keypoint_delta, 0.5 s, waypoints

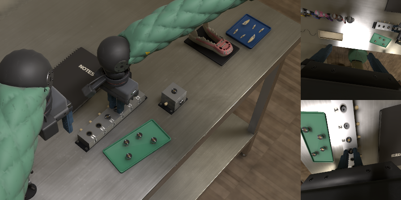R -52 1100 797, 0 100 -1, -80 0 60, 16. L -179 841 515, 0 100 0, 72 0 70, 110. Camera 1147, 3 80 60, 100 -4 0

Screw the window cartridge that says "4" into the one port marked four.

R500500499513500511489500489 L500500500
